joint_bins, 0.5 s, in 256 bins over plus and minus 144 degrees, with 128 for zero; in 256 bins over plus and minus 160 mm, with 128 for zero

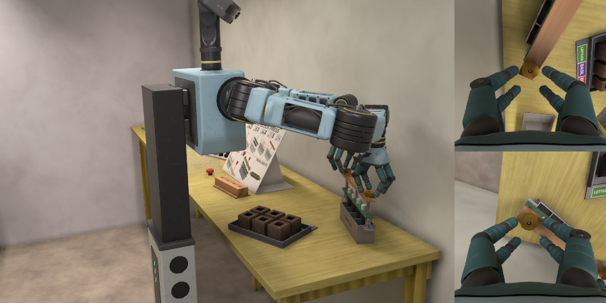R joints 72 56 -80 105 -101 88 119, 465 -244 180, 0 0 -100, -32 95 0, 36, tips 19 -26 131, 19 26 131, -19 24 130, -19 -24 131. L joints 80 7 -88 65 -100 86 -113, 528 -6 181, 0 0 -100, -99 -14 0, 35, tips 19 25 131, 19 -25 131, -19 -24 130, -19 24 131. Torso joints 833. Base. Camera -352 -1272 622, 32 92 -24, 94 -34 -4

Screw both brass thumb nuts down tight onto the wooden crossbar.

129 129 127 132 128 127 80 82 128 128 128 128 128 128 128 128 128 128 128 128 127 127 130 130 126 129 179 79 128 128 128 128 128 128 128 128 128 128 129 128 128 128 128 128
